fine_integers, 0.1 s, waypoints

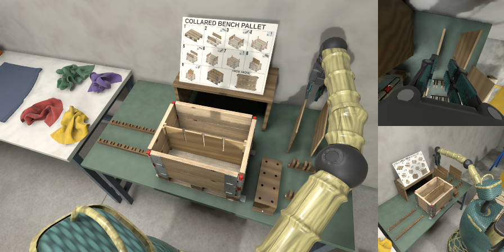R 1000 -330 268, 0 0 -100, -6 -100 0, 26. Base. Camera 136 -205 1062, 51 33 -79, 41 -90 -11
99985,-32953,26844,31390,-871,-70,2638,0,0,0

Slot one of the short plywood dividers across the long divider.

100167,-31685,22047,31388,-856,-59,2437,23,1,-12
